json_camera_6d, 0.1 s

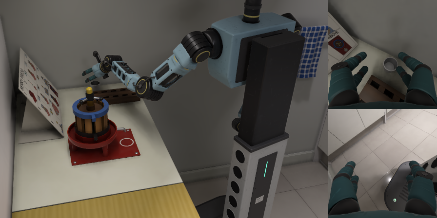R 518 242 2042, 65 73 22, -41 57 -71, 112, tips 19 -66 131, 19 66 131, -19 66 131, -19 -66 131. L -360 -173 2029, -58 20 79, 70 -37 60, 67, tips 19 41 131, 19 -42 131, -19 -42 131, -19 41 131. Base. Camera 1857, 3 -85 -52
{"right": {"position": [0.518, 0.242, 2.042], "rotation": [0.645, -0.369, -0.669, -0.409, 0.573, -0.710], "gripper": 0.112, "thumb": [0.019, -0.066, 0.131], "index": [0.019, 0.066, 0.131], "middle": [-0.019, 0.066, 0.131], "ring": [-0.019, -0.066, 0.131]}, "left": {"position": [-0.360, -0.173, 2.029], "rotation": [-0.415, -0.906, -0.079, 0.703, -0.374, 0.605], "gripper": 0.067, "thumb": [0.019, 0.041, 0.131], "index": [0.019, -0.042, 0.131], "middle": [-0.019, -0.042, 0.131], "ring": [-0.019, 0.041, 0.131]}, "base": [0.000, 0.000, 0.000]}

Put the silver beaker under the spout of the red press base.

{"right": {"position": [0.518, 0.242, 2.042], "rotation": [0.645, -0.369, -0.669, -0.410, 0.573, -0.710], "gripper": 0.112, "thumb": [0.019, -0.066, 0.131], "index": [0.019, 0.066, 0.131], "middle": [-0.019, 0.066, 0.131], "ring": [-0.019, -0.066, 0.131]}, "left": {"position": [-0.363, -0.178, 2.074], "rotation": [-0.413, -0.906, -0.095, 0.689, -0.379, 0.617], "gripper": 0.066, "thumb": [0.019, 0.041, 0.131], "index": [0.019, -0.041, 0.131], "middle": [-0.019, -0.042, 0.131], "ring": [-0.019, 0.042, 0.131]}, "base": [0.000, 0.000, 0.000]}
